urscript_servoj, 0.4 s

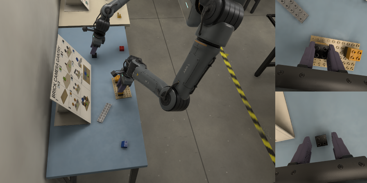R joints 24 34 -52 76 -33 -45 -98, 507 -247 62, 35 -1 -94, -3 -100 0, 49. L joints 22 27 -75 94 -24 -69 -75, 354 73 68, 34 4 -94, 12 -99 0, 31. Torso joints 642. Base. Camera 414 840 1127, -12 -57 -82, -99 11 7
servoj([0.4132, 0.6008, -0.9076, 1.3271, -0.5764, -0.7845, -1.7032]) # right
rq_move(122) # right
servoj([0.3846, 0.4796, -1.3139, 1.6456, -0.4142, -1.1962, -1.3080]) # left
rq_move(171) # left
set_torso([0.642])
set_base([0.000, 0.000, 0.0000])

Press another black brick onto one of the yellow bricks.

servoj([0.4126, 0.6024, -0.9069, 1.3287, -0.5776, -0.7846, -1.7025]) # right
servoj([0.3960, 0.4750, -1.3446, 1.6183, -0.3864, -1.1728, -1.3106]) # left
rq_move(202) # left
set_base([0.000, 0.000, -0.0002])
